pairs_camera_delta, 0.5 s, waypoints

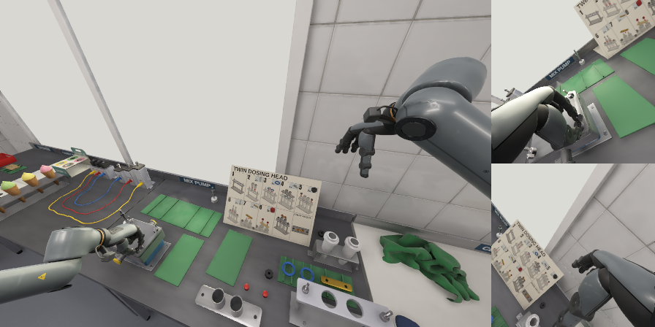R 293 -11 449, 0 84 55, 4 -55 83, 96, tips 17 -13 122, 29 106 123, 6 107 125, -18 107 121. L -402 307 595, -1 84 54, -20 52 -83, 1, tips 17 -35 122, 25 -61 124, 6 -44 71, -13 -40 63. Base. Camera 720, 0 -84 -55

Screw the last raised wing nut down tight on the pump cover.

R: position x=+0 y=+0 z=-1 | L: position x=-2 y=-1 z=+1 rotation rx=+0.0 ry=+11.6 rz=+7.8 grip=-1 thumb thumb_x=+0 thumb_y=+1 thumb_z=+1 index index_x=+0 index_y=+1 index_z=+0 middle middle_x=+0 middle_y=+0 middle_z=-5 ring ring_x=+0 ring_y=-1 ring_z=-4 | base forward=+0 left=+0 turn_left=+0.0
